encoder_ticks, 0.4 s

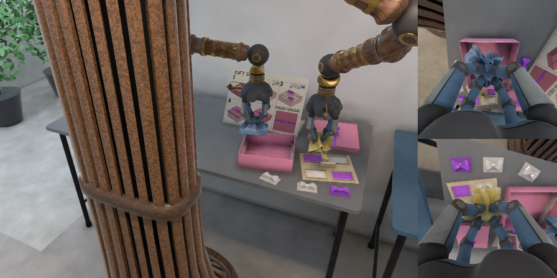R joints 88 69 -132 109 51 -61 -17, 425 -454 184, 1 0 -100, 56 83 1, 9, tips 0 -17 175, 16 -2 176, 0 11 176, -16 -1 175. L joints 4 40 -91 84 40 -85 -41, 455 -185 184, 0 0 -100, 55 84 0, 5, tips 0 13 176, 15 0 175, 0 -12 175, -18 1 174. Torso joints 681. Base. Camera -757 -570 858, 77 38 -52, 43 -90 -3
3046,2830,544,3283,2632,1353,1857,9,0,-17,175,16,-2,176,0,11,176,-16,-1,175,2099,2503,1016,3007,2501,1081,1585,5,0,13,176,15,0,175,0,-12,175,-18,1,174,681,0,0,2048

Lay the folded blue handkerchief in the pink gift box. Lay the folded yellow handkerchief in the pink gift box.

3045,2830,544,3285,2630,1351,1859,0,0,1,164,-13,0,156,0,-19,154,12,0,156,2101,2503,1014,3010,2501,1082,1584,0,0,-7,162,-12,0,155,0,17,154,7,0,157,681,6,-38,2049
